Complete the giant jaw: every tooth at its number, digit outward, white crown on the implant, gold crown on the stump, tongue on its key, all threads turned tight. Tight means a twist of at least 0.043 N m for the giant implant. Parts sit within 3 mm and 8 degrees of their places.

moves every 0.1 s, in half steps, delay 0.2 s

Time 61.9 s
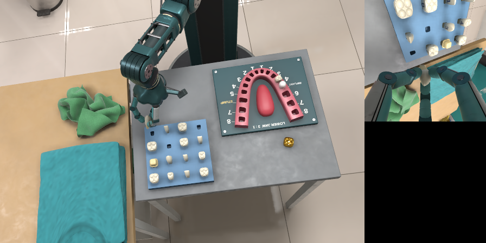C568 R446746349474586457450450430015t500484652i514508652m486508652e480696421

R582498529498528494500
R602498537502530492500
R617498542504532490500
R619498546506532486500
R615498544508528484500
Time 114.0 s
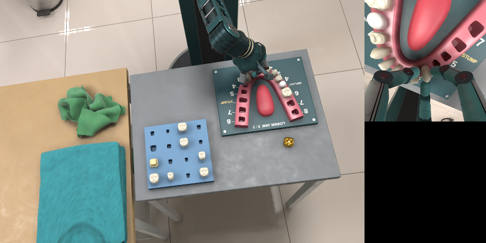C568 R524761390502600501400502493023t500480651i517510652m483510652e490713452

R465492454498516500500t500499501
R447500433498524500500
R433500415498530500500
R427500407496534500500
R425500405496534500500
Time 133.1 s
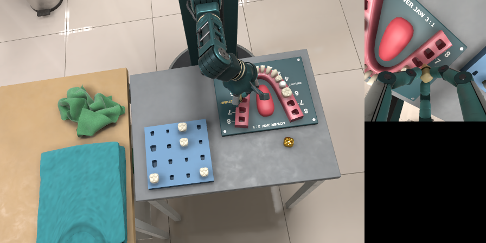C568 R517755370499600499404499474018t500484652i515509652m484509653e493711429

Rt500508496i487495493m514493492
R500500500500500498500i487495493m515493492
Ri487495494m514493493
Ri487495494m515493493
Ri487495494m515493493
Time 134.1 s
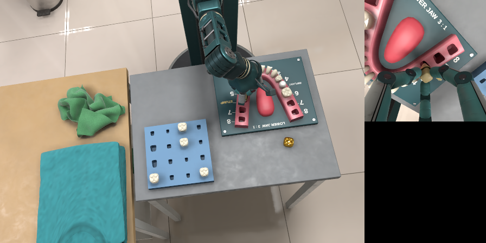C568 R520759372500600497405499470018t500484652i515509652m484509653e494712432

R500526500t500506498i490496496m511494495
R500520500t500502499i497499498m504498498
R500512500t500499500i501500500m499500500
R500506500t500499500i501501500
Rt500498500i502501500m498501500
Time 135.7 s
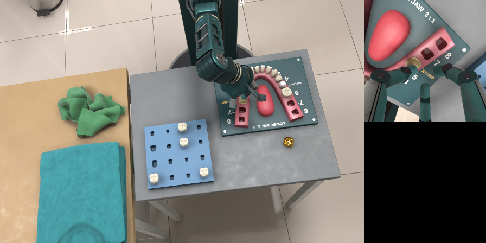C568 R511760368499600498403499474034t500475652i521512652m478513652e493712431

R385498448502518500500
R387498449502518502500
R397498453502516502500
R413500461502514502500
R438500473500510502500
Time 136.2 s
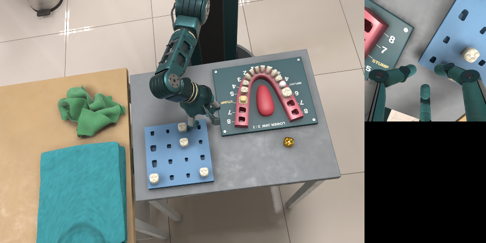C568 R481760355500600500401500490037t500473652i523514652m477514653e484708418

R464498484500506502500
R484498492
hold
hold
hold
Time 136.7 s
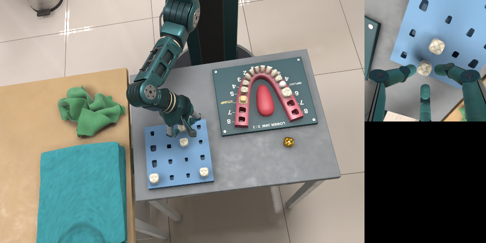C568 R469760349499600501400499496037t500473652i523514652m477514653e477703409

R502508502
R502516502500500498500
R502524502
R502530500498500500500t500502500i498499500m502499500
R502528500t500504500i496498500m504497500
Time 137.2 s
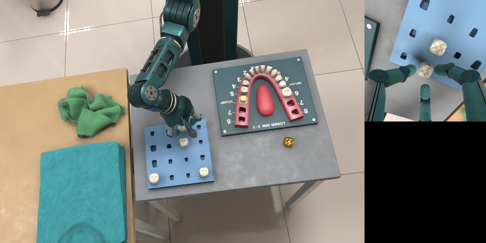C568 R470762349500600500400500496037t500473652i523514652m477514653e477703410

R500518500t500504500
R500508500t500504500i496498500m505497500
Rt500504500i496498500m505497500
Rt500504500i501500500m501500500
R500498500t500501499i498499499m503498498
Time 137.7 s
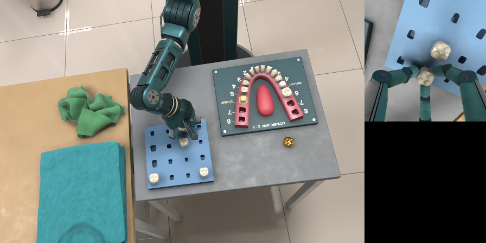C568 R470768349500600500400500496028t500478652i520512652m481511653e477704410

R500484500t500504498i493496497m507496496
R500466498500502500500t500507497i488493495m511494495
R502450496502506500500t500508497i488493495m511494495
R504444492504510500500m511494495
R510462480504504502500m511494495
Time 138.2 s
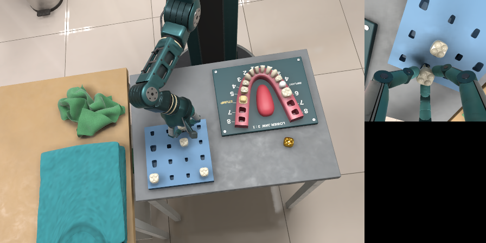C568 R470763349500600500400500497025t500480652i519511652m482510652e477704410

R520484464506494502500
R533496450508476504500
R545500441506458506500
R555500441504440506500
R559498443502428506500
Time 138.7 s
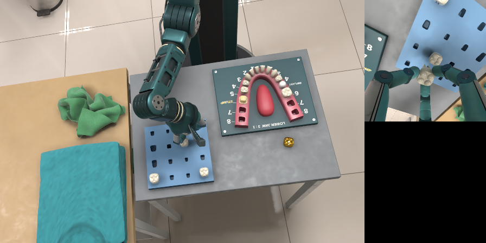C568 R475756341497600505401497488025t500480652i519511652m482510652e478699401

R559498451496420506500
R555498459492414506500
R552500467490410502500
R550498473488406498500
R546500479488402496500
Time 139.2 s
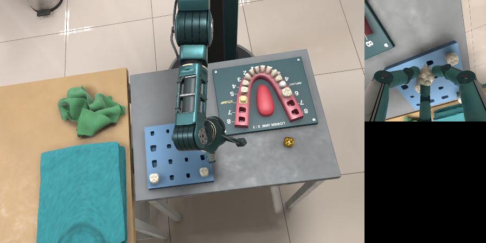C568 R491756327489599497435490425025t500480652i519511652m482510652e487682380

R542500487492398494500
R540498497498398490500
R540498507504398490500
R540500519508398494500
R544500529512398498500i488494494m511495495
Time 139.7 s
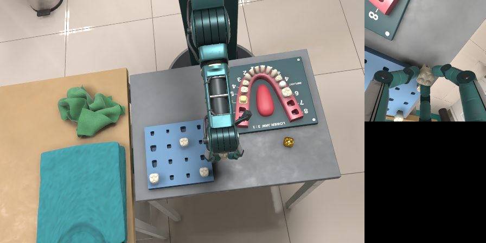C568 R503756323505599486522486403025t500480652i519511652m482510652e497678377

R547500537514402502500m511495495
R551500543512406506500m511495495
R553500551506410508500i489494495m511495495
R553500559502412508500m511495495
R551500565500416508500m511495495
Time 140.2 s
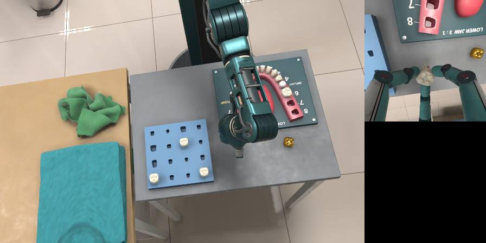C568 R516756333509599505591494459025t500480652i519511652m482510652e508683383

R549500565498420506500m511495496
R549502563496422502500m511495496
R549502559494424500500m511495495
R547500553494428500500m511495495
R547500547496428498500m511495495
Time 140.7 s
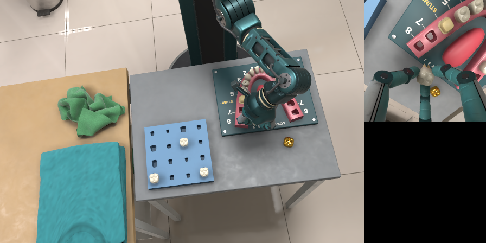C568 R529756350498600506594500535025t500480652i519511652m482510652e514701407

R547500541498428498500m511496495
R548502535498430496500m511496495
R548502529498430496500m511496495
R546500525500428496500m511496495
R546500521500428496500m511496495
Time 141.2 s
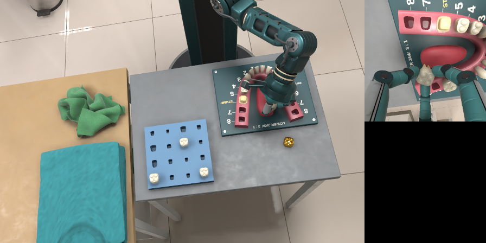C568 R542756361497600500550501587025t500480652i519511652m482510652e510708425

R546500515500432496500m511496495
R542500511502438498500m511496495
R534502508502448498500m511496495
R524506504500464498500m511496495
R514510504500480498500m511496495
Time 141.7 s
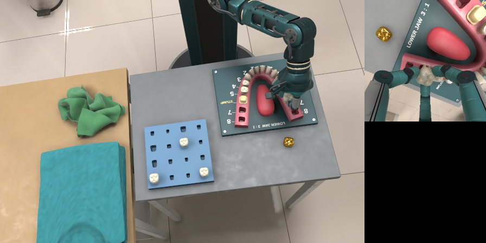C568 R555756366499600500488500599025t500480652i519511652m482510652e508710430

R506508502m511496495
R500504500500498500500m511496495
Rm511496495
Rm511496495
Rm511496495
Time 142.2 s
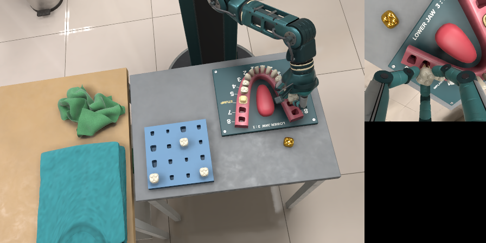C568 R557757367500600500475500597025t500480652i519511652m482510652e507710430

R498502500498506498500m512496495
R498508500496512498500i488494495m512496495
R500518500i488494495m512496495
R500524500i488494495m512496495
R500528500i488494494m512497495
R500526500t500505498i491496496m509497497
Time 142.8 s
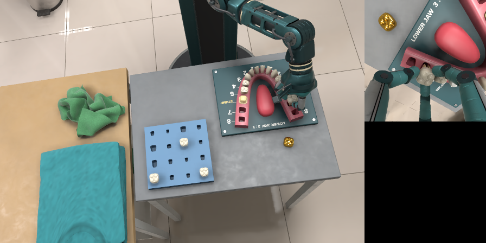C568 R557760367501600498480502598025t500480652i519511652m482510652e507710431

R500520500t500502499i497498499m503499499
R500512500t500499500i501500500m499500500
Rt500499500i501501500
Rt500498500i502501500m499501500
Rt500498500i502501500m498501500
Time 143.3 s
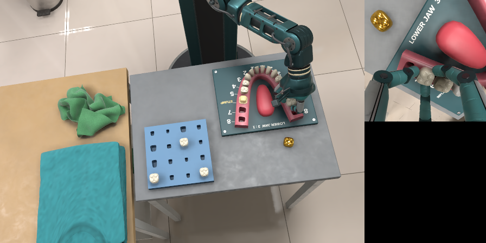C568 R557765366501600498480502598027t500479652i520512652m481511653e507711432

Rt500497500i503501500m497502500
Ri502501500
R500498500m497502500
R500484500
R500470498500502500500t500498500m498501500
R498472484500506500500
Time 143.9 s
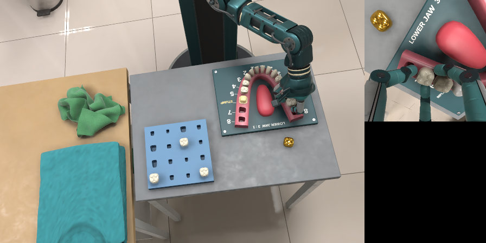C568 R557765367501600498480502598034t500475652i523513652m478513652e507711432

R496480466500512500500t500498500
R491490436502524500500
R489498410502536500500i501500500
R489514398502540502500
R489526402500536502500
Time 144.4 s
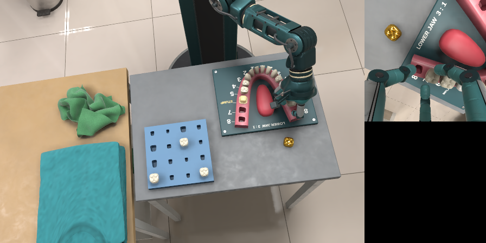C568 R556760359501600498490502600037t500473652i523513652m476514653e510709426

R491530428500528500500
R493528458500518500500
R496516482498508500500
hold
hold
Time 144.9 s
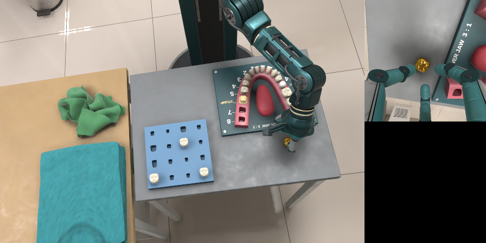C568 R554766337500600501519499598038t500473652i524514652m476514653e519699408

hold
R502510500500494500500
R502520500500490500500
R502530500500492500500
R502536500500494498500t500502500i498499500m503499500
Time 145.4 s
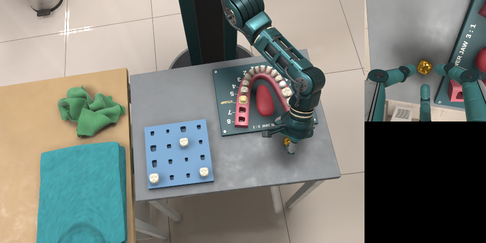C568 R554767337500600500519500598038t500473652i524514652m476514653e519699407

R500532500t500504500i496498500m504497500
R500522500t500504500i496498500
R500512500500500500500t500504500i496497500m502499500
Rt500504501i500500499m500500499
Rt500501500i497498499m504498499
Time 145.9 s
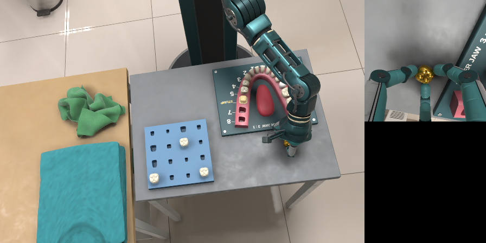C568 R554775337501600500514500599033t500476652i522513653m479512653e520698406

R498498502t500504498i492496497m509495497
R496486504t500506496i488493495m513493495
R492468508t500507496i487493494
R478446522t500506497
R461430539
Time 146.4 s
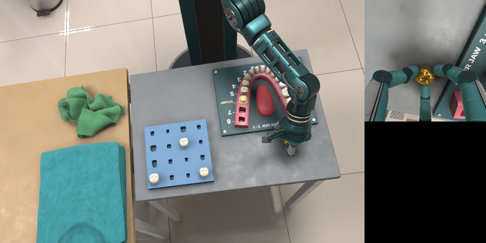C568 R554774337500600500514500599029t500479652i521512652m480512653e519698407

R441442561i488494495m512494494
R425464579m512494494
R417484587t500505498i488494495
R413496589
R421502581
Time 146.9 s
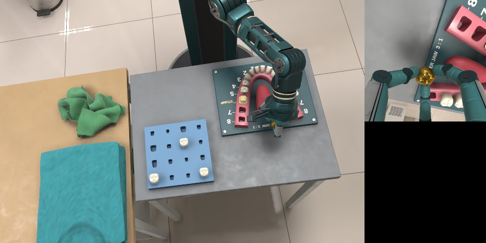C568 R541760350501600499514501599028t500479651i521512652m480512652e507708423

R433502569502498502500
R451502549
R470502530
R486502514i488494495m512494495
hold
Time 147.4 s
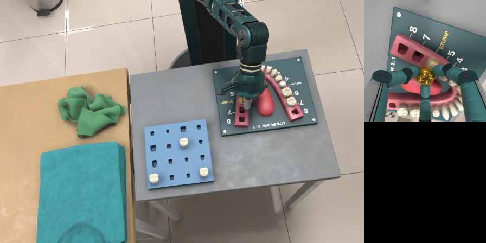C568 R522760370500600499513500599028t500479651i521512652m480512652e493713444

Ri488494495m512495495
Ri488495495m512495495
Ri488495495m512495495
R500504500500502502500i488495495m512495495
R500508498500502504500i488495495m513495495
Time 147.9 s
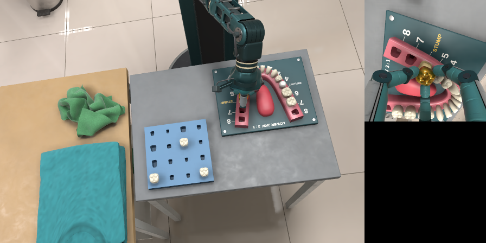C568 R520760371500600500513500599028t500479651i521512652m480512652e492713446

R500516498500502502500i488495495m513495495
R500522498t500504499i490496496m510496496
R500520500t500502500i496498499m504498499
R500514500t500499500i501500500m499500500
R500508500
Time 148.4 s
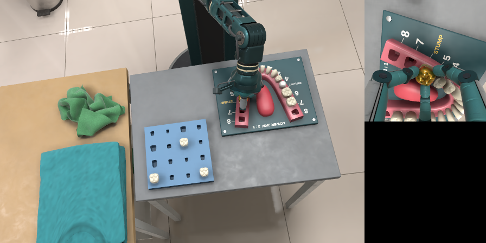C568 R520764371498600500515500599029t500479651i521512652m480512652e492713446

Rt500498500i501501500m499501500
Rt500498500i501501500m499501500
hold
hold
R500484502
R498468500
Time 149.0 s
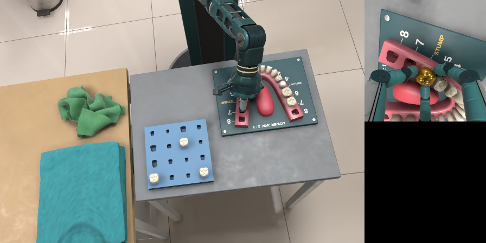C568 R520765371499600500515500599034t500476652i523513653m478513653e492713446

R492466494500508500500t500498501m499500500
R484474486500518500500
R470486476500536500500t500498501
R456496467500554500500i499499500m501500500
R443500457502568502500
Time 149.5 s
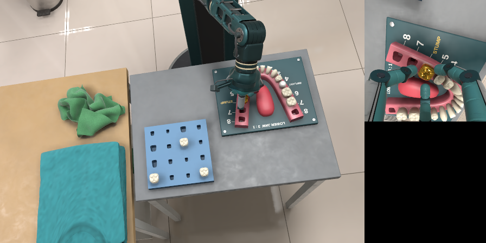C568 R518759370499600500521501598035t500475652i523513653m477513653e493713445

R437500453502576502500
R435498451500580502500
R435498451500578502500
R435500451500578502500
R435500451500580502500
